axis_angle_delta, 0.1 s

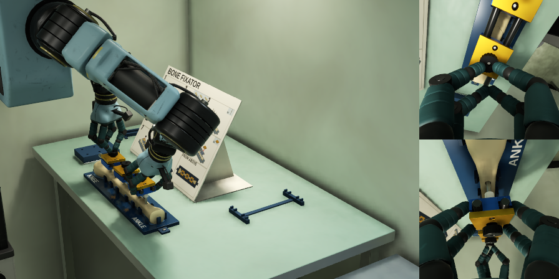R 302 -26 90, -6 59 -80, -100 0 7, 48, tips 18 -31 131, 19 34 131, -19 28 131, -19 -28 131. L 293 184 120, -1 6 -100, -93 -37 -1, 8, tips 19 12 128, 19 -12 129, -19 -5 128, -19 5 128. Base. Camera -315 -1367 795, 48 79 -37, 85 -52 0

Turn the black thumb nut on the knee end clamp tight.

right position: 0.1 0.1 0.0; rotation: -0.55 0.54 0.64 0.1; gripper: 3.4; thumb: 0.0 0.2 -0.1; index: -0.1 -0.6 -0.1; middle: -0.1 0.0 0.0; ring: -0.1 0.0 0.0
left position: 0.1 0.3 -1.3; rotation: 0.12 0.17 -0.98 7.1; gripper: 0.0; thumb: -0.1 -2.1 -1.1; index: 0.0 3.4 -2.1; middle: 0.0 2.6 -1.9; ring: 0.0 -2.6 -1.8
